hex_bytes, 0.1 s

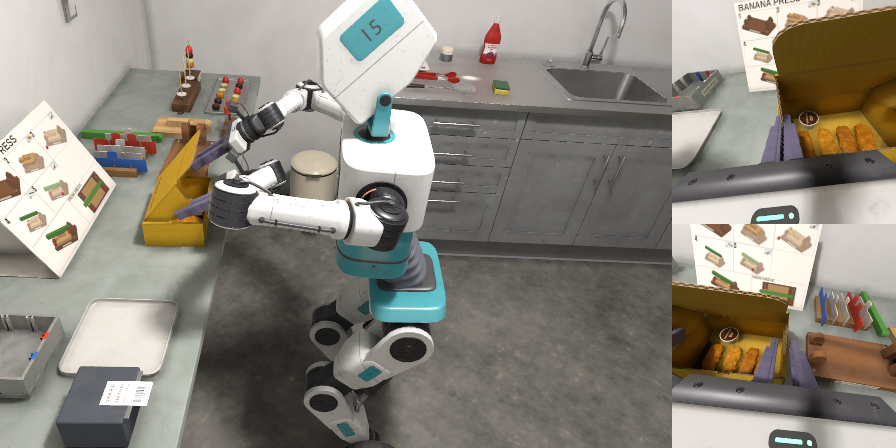R -337 773 1314, -81 59 -7, -7 1 100, 22. L -332 800 1104, -88 46 -9, -10 -1 99, 2. Base. Camera 1750, 5 59 81, 100 -8 0

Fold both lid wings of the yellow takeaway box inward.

80980173580E7F57E3D44800800800800800800FF2800800800
